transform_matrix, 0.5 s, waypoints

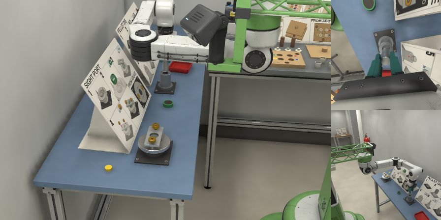R 690 -335 146, 0 0 -100, 100 6 0, 24. Base. Camera 386 1271 886, 16 -84 -52, -98 -19 0
matrix: -0.065 0.998 -0.001 0.690 0.998 0.065 0.001 -0.335 0.001 -0.001 -1.000 0.146; gripper: 0.024
base: 0.000 0.000 0.000

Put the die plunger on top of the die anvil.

matrix: -0.064 0.998 -0.001 0.691 0.998 0.064 0.000 -0.334 0.000 -0.001 -1.000 0.139; gripper: 0.000
